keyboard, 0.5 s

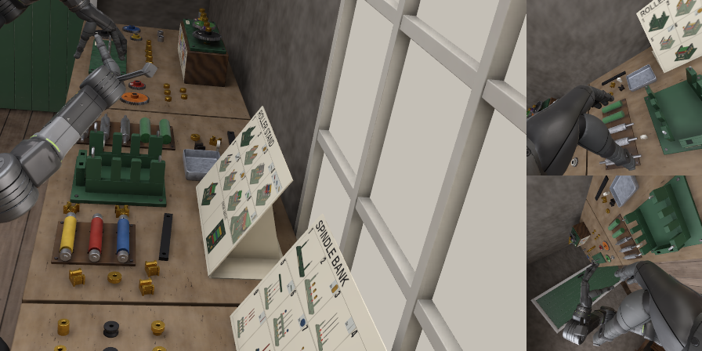R -286 524 1540, -39 -37 84, 24 84 48, 96, tips 15 -12 123, 21 106 124, 4 106 125, -13 107 122, -28 104 102. L -349 601 1783, 0 100 0, -93 0 -38, 96, tips 15 12 123, 21 -106 124, 4 -106 125, -13 -107 122, -28 -104 102. Base. Camera 918, 7 45 89, 99 -15 0

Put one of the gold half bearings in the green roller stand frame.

R> d108 r12 s28 i19 e13 j72
